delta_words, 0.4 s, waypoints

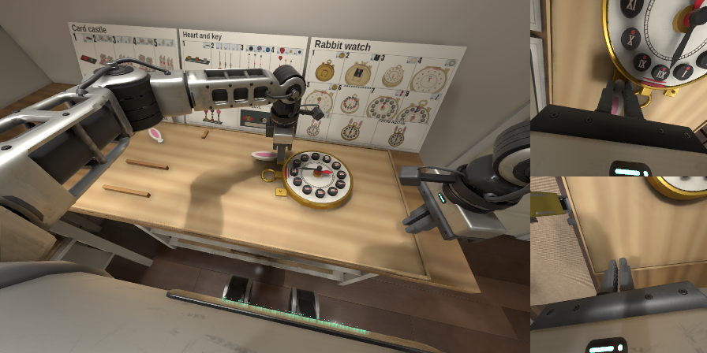R 301 349 137, 0 100 0, 9 0 100, 6. L 48 390 375, 0 100 0, -8 0 -100, 18. Base. Head 10 53. Camera 438, 0 80 60, 100 0 0

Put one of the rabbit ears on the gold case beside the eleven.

R right 0 open 2 L down 5 tipaway 0 close 18 B500500500
